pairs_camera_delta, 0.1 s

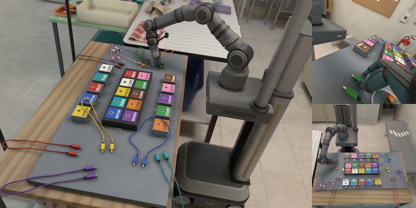R 21 -208 1436, 25 76 59, -9 63 -77, 1, tips 13 29 104, 13 49 105, 6 37 60. Base. Camera 780, 9 -77 -63

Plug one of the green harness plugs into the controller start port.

position x=+8 y=-8 z=-21 rotation rx=-0.6 ry=+5.3 rz=+4.3 grip=-1 thumb thumb_x=+1 thumb_y=+10 thumb_z=-3 index index_x=+2 index_y=-10 index_z=-4 middle middle_x=+0 middle_y=+0 middle_z=-3 | base forward=+0 left=+0 turn_left=+0.0
